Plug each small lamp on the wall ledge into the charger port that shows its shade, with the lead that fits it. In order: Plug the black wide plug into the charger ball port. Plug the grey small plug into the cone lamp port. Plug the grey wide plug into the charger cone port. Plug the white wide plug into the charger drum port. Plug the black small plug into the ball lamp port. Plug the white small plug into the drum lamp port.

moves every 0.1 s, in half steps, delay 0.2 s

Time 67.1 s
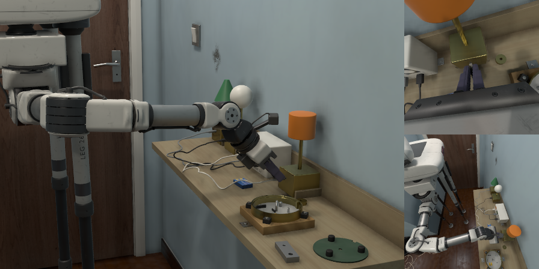C514 R554616589563575522533500406007e436563537

hold
hold
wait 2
R504500501
R498500498
hold
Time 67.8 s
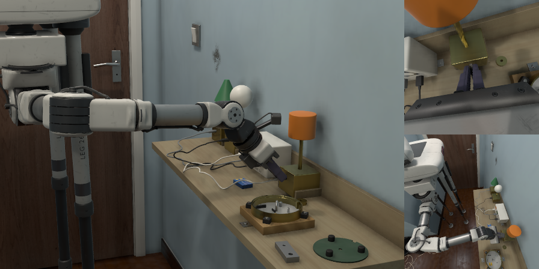C514 R555616589562575522534500406007e437563537

hold
hold
hold
R498500498
hold
hold
R496500499500500500510
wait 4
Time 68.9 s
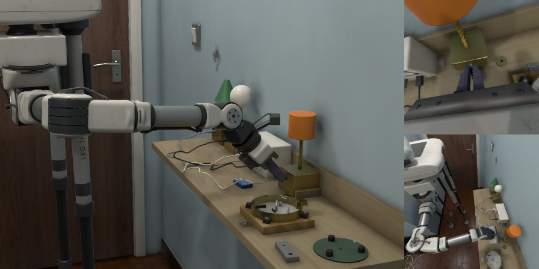C514 R555616589563574522534500406007e436563537

hold
R498492498
R489480496
R472460490500500500514
R453442483502500498500
